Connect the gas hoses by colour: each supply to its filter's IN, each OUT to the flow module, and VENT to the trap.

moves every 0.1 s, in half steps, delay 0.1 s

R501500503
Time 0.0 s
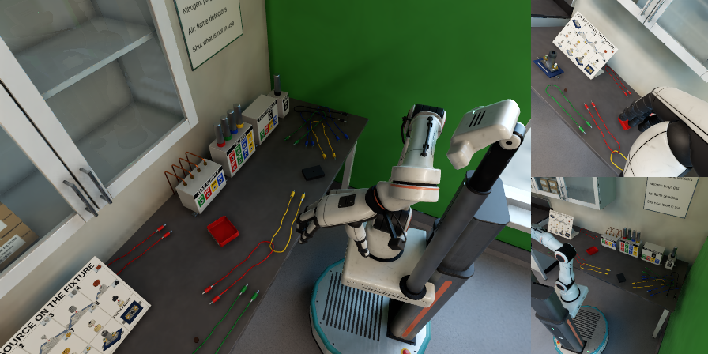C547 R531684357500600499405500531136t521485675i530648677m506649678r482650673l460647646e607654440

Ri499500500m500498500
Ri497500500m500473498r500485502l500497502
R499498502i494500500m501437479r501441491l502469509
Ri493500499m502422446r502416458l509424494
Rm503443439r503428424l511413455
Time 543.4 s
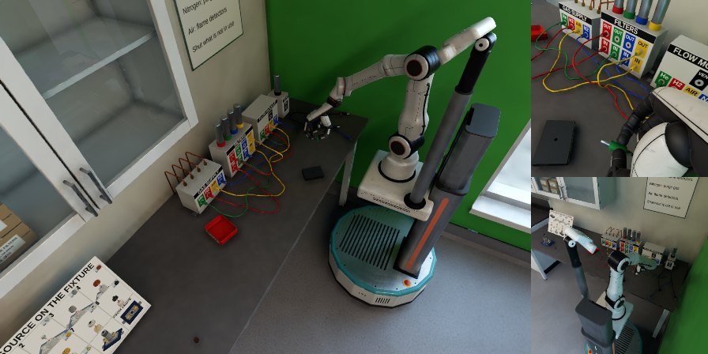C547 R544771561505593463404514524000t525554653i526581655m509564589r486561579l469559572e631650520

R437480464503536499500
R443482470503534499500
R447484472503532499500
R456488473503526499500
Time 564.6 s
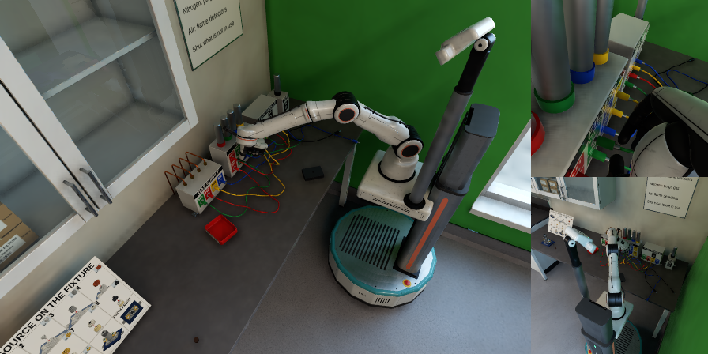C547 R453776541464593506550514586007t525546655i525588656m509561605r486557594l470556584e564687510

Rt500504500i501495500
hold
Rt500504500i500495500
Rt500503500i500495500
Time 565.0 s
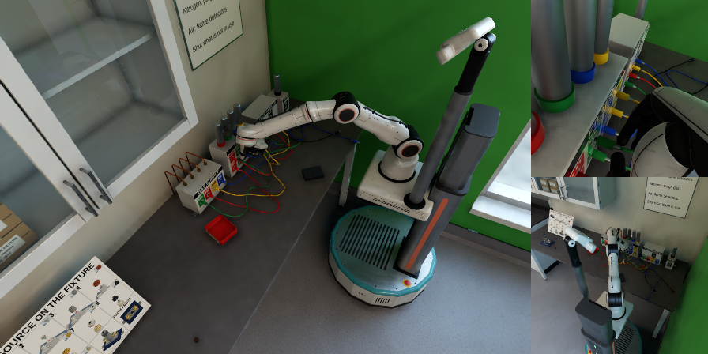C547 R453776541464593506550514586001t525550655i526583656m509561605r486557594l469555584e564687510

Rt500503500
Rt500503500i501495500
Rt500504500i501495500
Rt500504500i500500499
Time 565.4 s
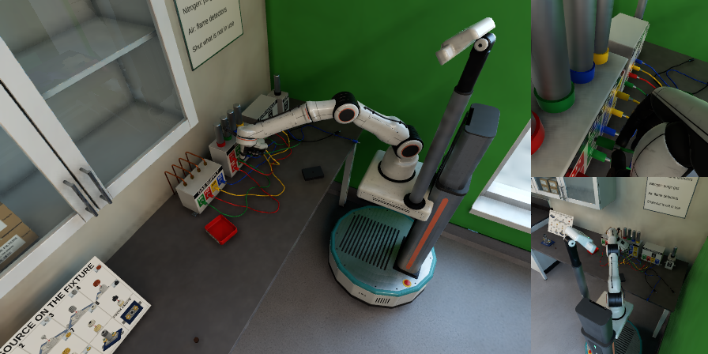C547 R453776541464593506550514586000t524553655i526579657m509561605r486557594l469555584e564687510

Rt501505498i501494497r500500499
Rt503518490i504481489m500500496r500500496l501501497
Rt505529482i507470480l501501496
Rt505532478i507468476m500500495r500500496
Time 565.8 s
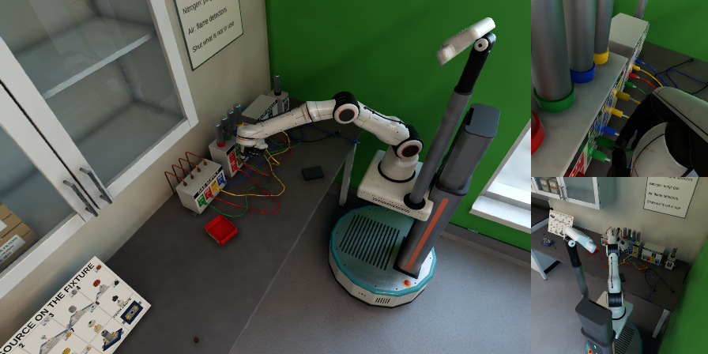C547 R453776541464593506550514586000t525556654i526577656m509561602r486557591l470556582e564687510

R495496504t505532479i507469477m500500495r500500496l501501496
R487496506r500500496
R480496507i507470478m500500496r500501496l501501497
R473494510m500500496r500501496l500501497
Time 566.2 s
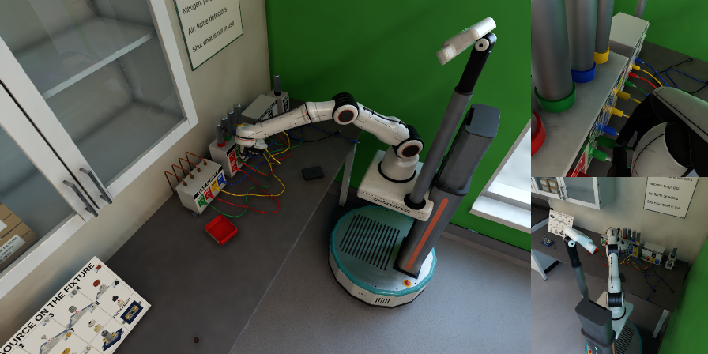C547 R452776541464593506550514585000t524557653i526577655m509562598r486557587l470557578e563688510

R472492512t506528483m500500496r500501496l500501497
R470484517t507524487m500500496r500501496l500501497
Rt507524485i507470478m500501496r499501496l500501497
Rt507525484i507469478r499501497
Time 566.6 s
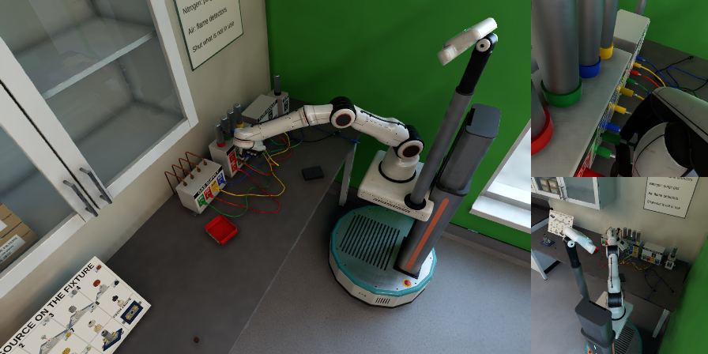C547 R449779541464593506551514585000t522563651i527575656m510562592r486558582l469559574e560693510

Rt508526482i507469476m500502498r499502498
Rt509527482i508468476m500501498
R495476509t509527482
R501484507496498502500t507520488i505476482m500499502r500500502l501499502
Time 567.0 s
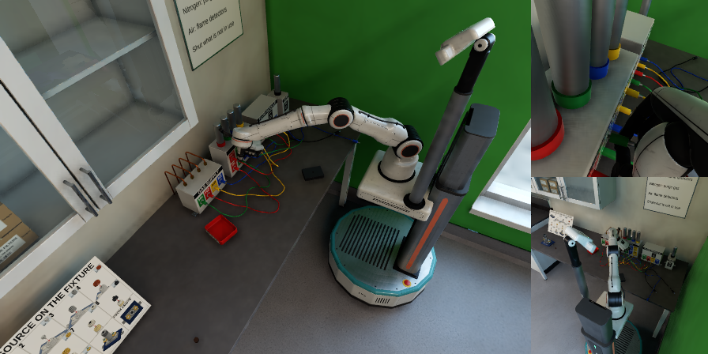C547 R448779542464593505550514585000t521562652i526574657m510564589r486560580l469559573e560694511

R506494506493500505500t505502497i502495493m499499507r501496505l501498505
R509496505494500503500t504487502i499511499m499498514r500498507l501497510
R509492508496500502500t503485502i498513499m500499510r500499506l500498506
R510488506496500502500t502484503i498511500m500500508r500500506
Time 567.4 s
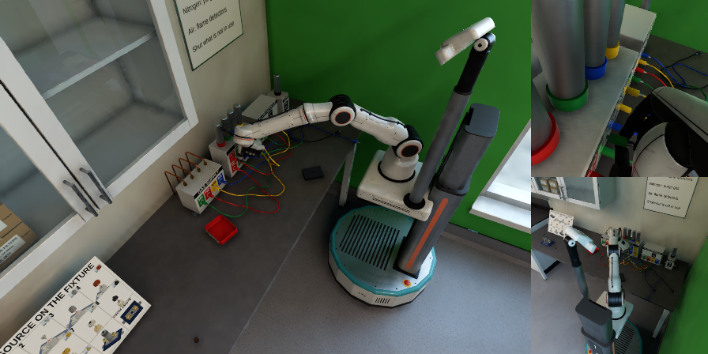C547 R449779543461592502550519585000t523555653i526583657m509561600r486557587l470556581e562690512

R509488500t502487503i499506500m500501507r500500505l500500503
R511488497502500497500t501492502i499501500m500500504
R515486495505500496500t500500501r500500503
R515484495506500497500t499503500i500498500r500500502l501500502
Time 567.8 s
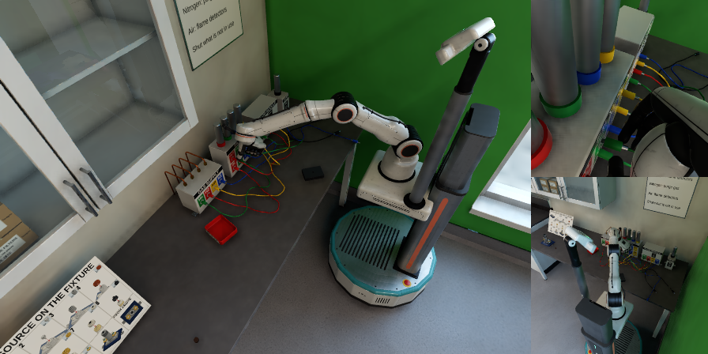C547 R450776542462592502550519585012t525542655i525588657m509561605r486557592l469556583e563688512

R514488496507500495500t499504499i500499500
R508492498
hold
Rt500501500
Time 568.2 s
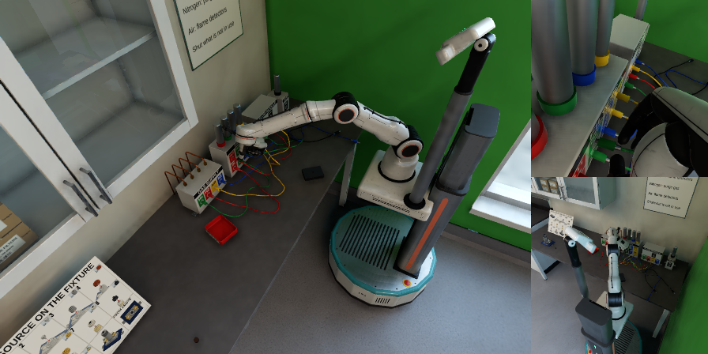C547 R452775541464593505550514585007t524546655i525587657m509561605r486557594l470556585e564688510

hold
Ri500498500
Rt500504500i500495500
Rt500505500
Ri501495500
Rt500503500i501495500
Rt500503500i500499500
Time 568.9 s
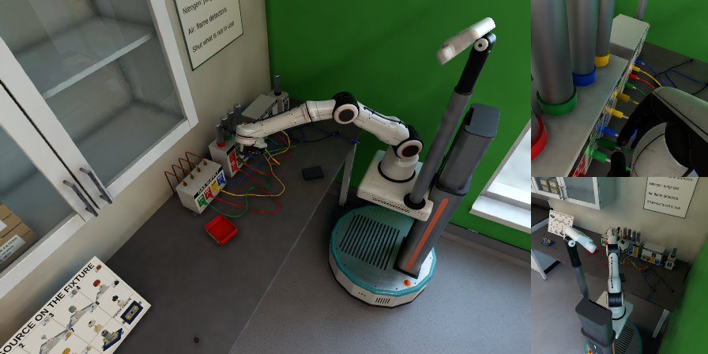C547 R452775541464593505550514585000t524550655i525583657m509561605r486557594l470556585e563688510

Rt500503500
Rt500504500
Rt500504500
Rt500504500
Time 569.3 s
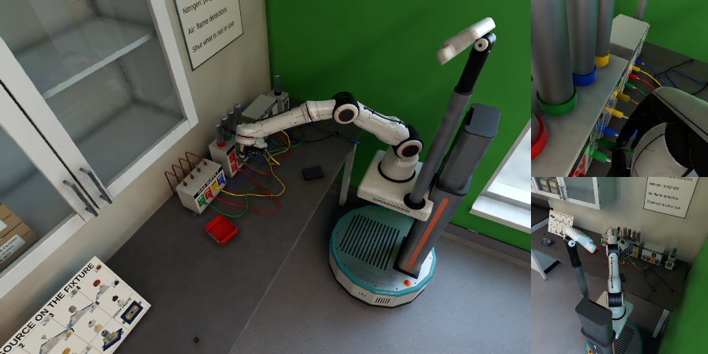C547 R452775541464593505550514585000t524555655i526582657m509561605r486557594l470556585e563688510

Rt500504500
Rt501504497i501494497r500500499l500500499
Rt503516490i504482490m500500496r500500497l500500497
Rt505527481i506472481m500499495r500500496l501500496
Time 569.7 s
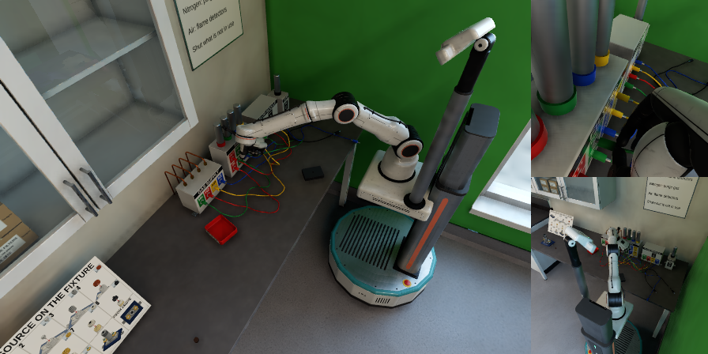C547 R452775541464593505550514585000t524557655i526581656m509561605r486557593l470556584e563688510

R502496501t505532477i506469478r500500496l501501496
Rt505533477i505468478m500500495r500500496l501501496
Rt505530479i506471480m500500495r500500496l501501496
Rt505528482i506473483r500501496
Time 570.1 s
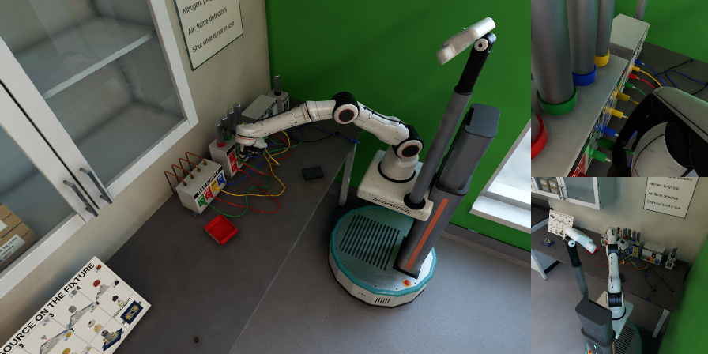C547 R452775541464593505550514586000t524557655i526581656m509561600r486557589l470557580e563688510

Rt506531479i507471480m500500496r500501496l500501497
Rt506534476i507468477m500500496r499501496l500501497
Rm500500496r499501496l500501497
Rm500501496r499501497l500501497
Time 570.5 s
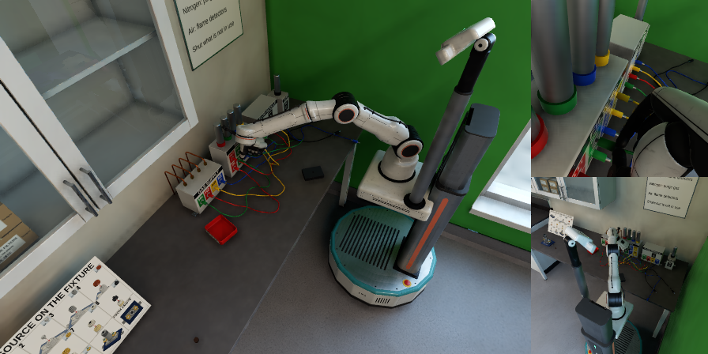C547 R452775541464593505550514586000t524557655i526580657m509561594r486558584l470558576e564688510

Rr500502497
hold
R498498503m500502498r500502499
R493500505
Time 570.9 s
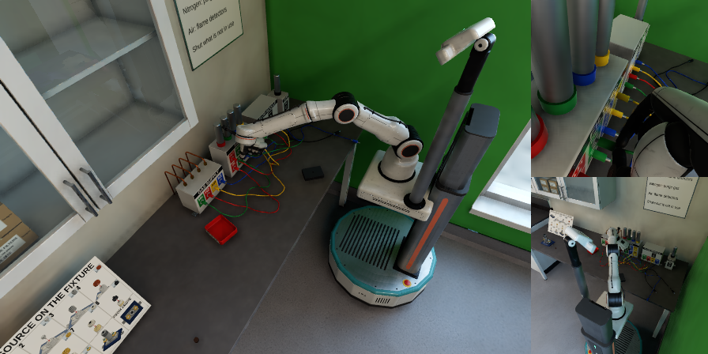C547 R452775541464593505550514586000t524557655i526580657m509562590r486560580l469559573e563688510

R486500508
R485500510
R485496510
hold
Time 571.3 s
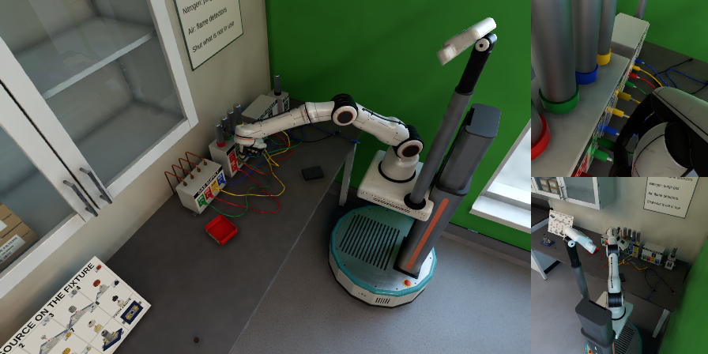C547 R452775541465593505551514585000t523559654i526580657m509564589r486560580l469559573e562690510

hold
R482496511
R479494513
R478492515
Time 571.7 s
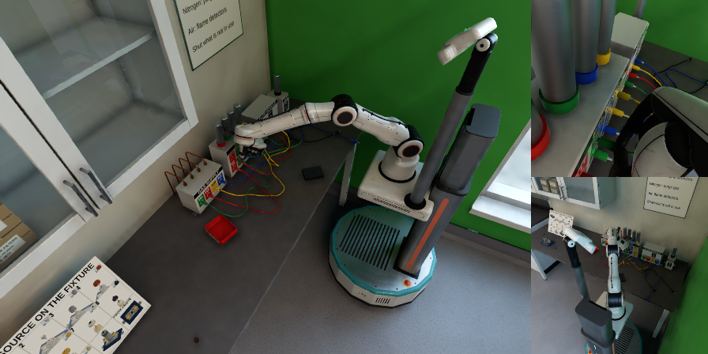C547 R452775541465593505551514585000t523559654i526580657m509564589r486560580l469559573e562690510

R474492517
hold
hold
R492498507t507531478m500500501r499501499
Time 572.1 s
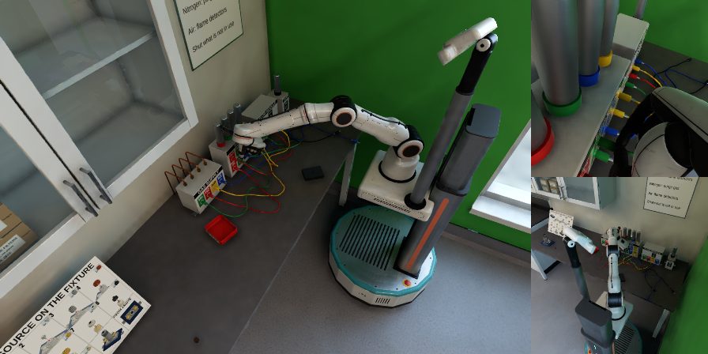C547 R451775542465594505551514584000t523559654i526580657m509564589r486560580l469559573e561691511

R502498501t505522485i505476484m500499504r500500502l501499502
R504498500t503502495i502494494m500497510r500498509l502497504
Rt501488500i499507499m499500511r500498507l501497510
R504496500t501486500i498510500m499500513r500498510
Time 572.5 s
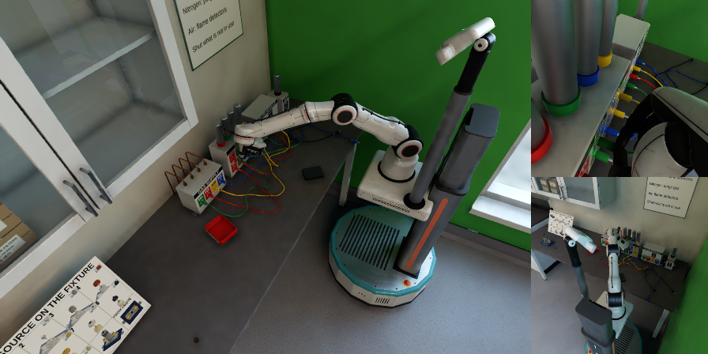C547 R451775542464593505550514585000t524558653i526579656m509561595r486559585l470557576e562689511

R505488498t501485502i498511502r500499507
R511470497t500493501i499506501r500498504l500500503
R519448495t500499500i500501500r500500502
R548436497502508501500i500499500
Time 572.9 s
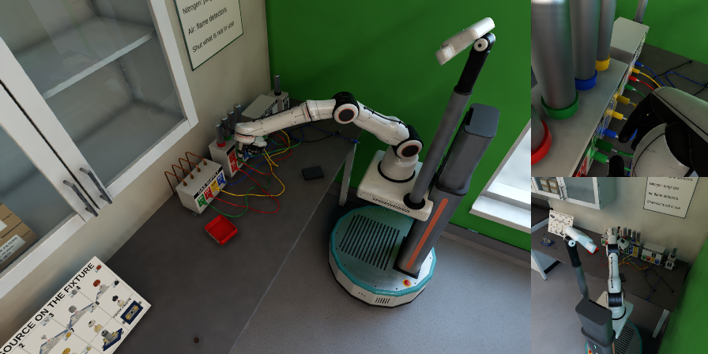C547 R453769541464593505550514585011t525543654i525590657m509562606r486557593l470556584e565685510

R577442502503516499500i500498500
R598468521503528499500
R607496542504538498500
R607514554503542495500
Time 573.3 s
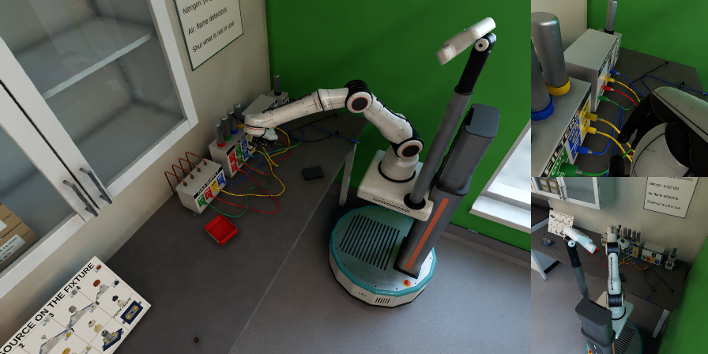C547 R472762546465593514565513574009t525545654i525589657m509562606r486557594l470556584e576673511

R605516555503542495500
R605516558505542496500
R607516559505544496500
R607518559503544495500
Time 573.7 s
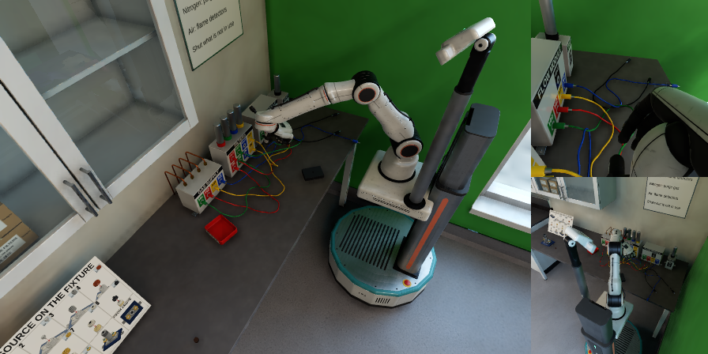C547 R495765559473593526585511551009t525545654i525589657m509562606r486557594l470556584e583667516

R607518559503544495500
R606518556503542495500
R606516556501542494500
R607518559501544494500
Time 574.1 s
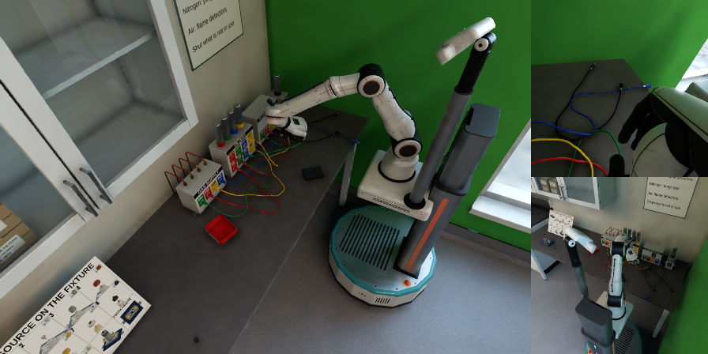C547 R518769571484593534597508523009t525545654i525589657m509562606r486557594l470556584e588664521

R603518558501544494500
R604518557502542492500
R605516558501542494500
R605516558503544495500
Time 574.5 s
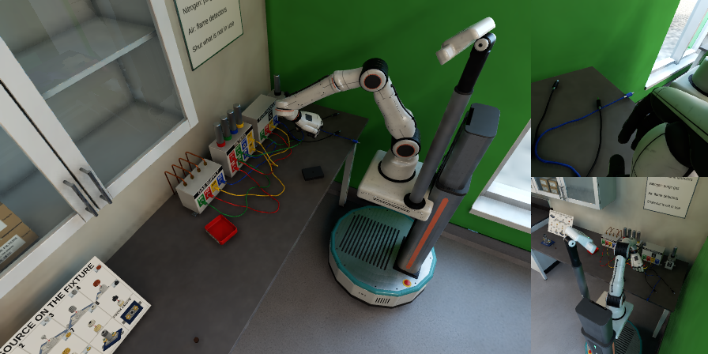C547 R541773584499593538600505492009t525545654i525589657m509562606r486557594l470556584e593663528

R604518559501544494500
R605522558501542494500
R601526557501542494500
R590546549500536496500
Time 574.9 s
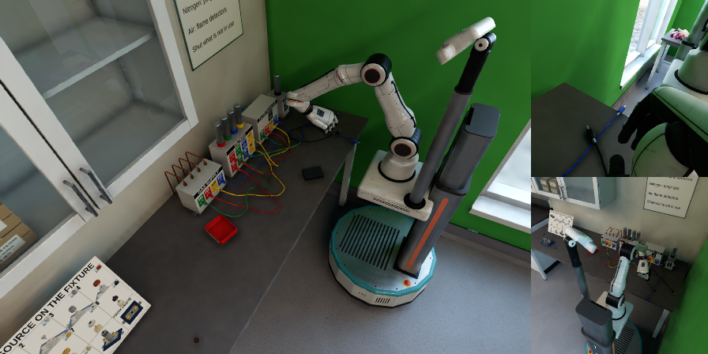C547 R564778597514592536592502461009t525545654i525589657m509562606r486557594l470556584e596663537

R573566541500528496500
R546566524500518496500
R518552508501508498500
R504530500
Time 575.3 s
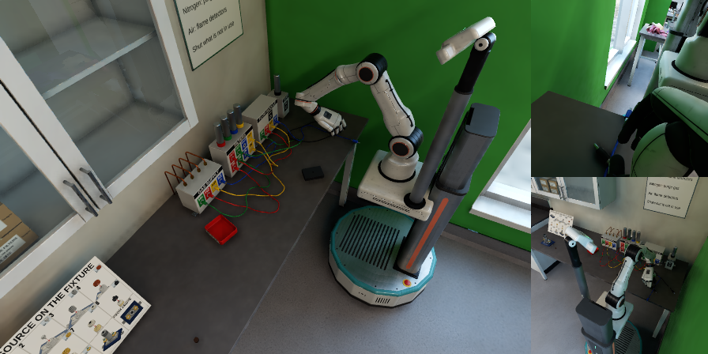C547 R575791603521592534585500447009t525545654i525589657m509562606r486557594l470556584e593669546

hold
hold
hold
hold
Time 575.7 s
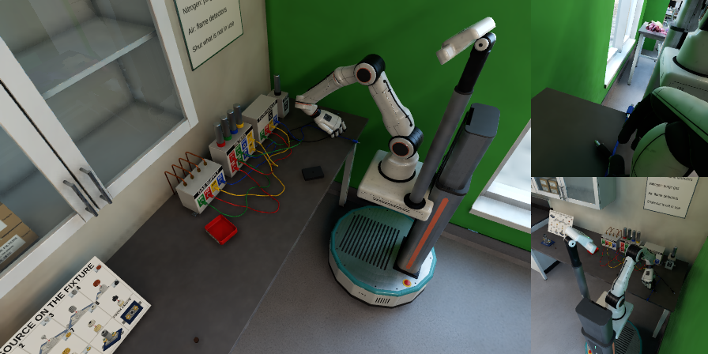C547 R575793603521592534585500447009t525545654i525589657m509562606r486557594l470556584e593669547

hold
hold
R501500498
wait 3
R516508509
R528518516
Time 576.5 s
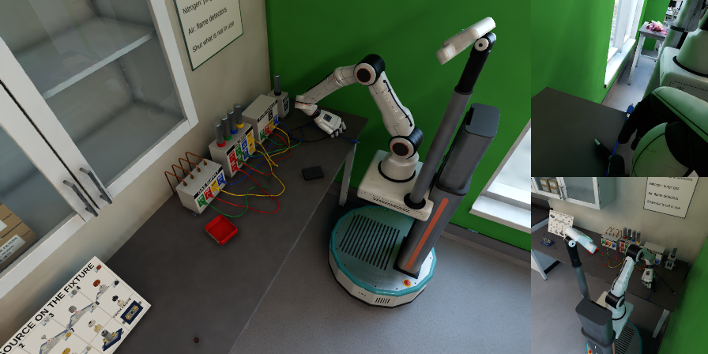C547 R575793603521592534585500447009t525545654i525589657m509562606r486557594l470556584e592669547

R528528516
R520534509
R511536504
R504530500
